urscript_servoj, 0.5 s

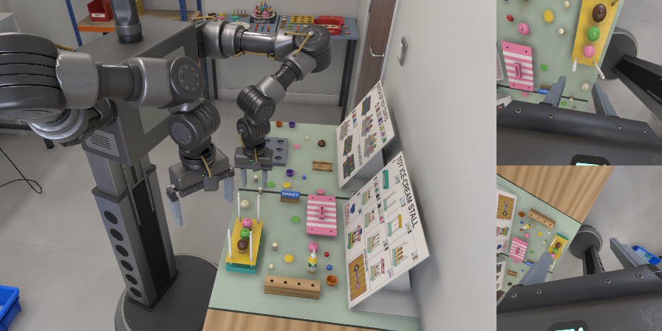R joints 139 36 -126 129 -62 27 -154, 415 -261 436, 0 0 -100, -47 -88 0, 110. L joints 96 7 -114 127 -68 -9 135, 358 84 212, 0 0 -100, -95 -32 0, 50. Torso joints 859. Base. Camera 781 -744 1019, -37 69 -62, 89 46 -2
servoj([2.4255, 0.6237, -2.2018, 2.2559, -1.0887, 0.4715, -2.6915]) # right
rq_move(0) # right
servoj([1.6683, 0.1273, -1.9907, 2.2087, -1.1816, -0.1611, 2.3503]) # left
rq_move(139) # left
set_torso([0.859])
set_base([0.000, 0.000, 0.0000])

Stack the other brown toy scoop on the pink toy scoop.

servoj([2.4260, 0.6230, -2.2014, 2.2560, -1.0891, 0.4727, -2.6907]) # right
servoj([1.6208, 0.5047, -2.0830, 2.2924, -1.1636, -0.2797, 2.0394]) # left
set_base([0.000, 0.000, -0.0003])
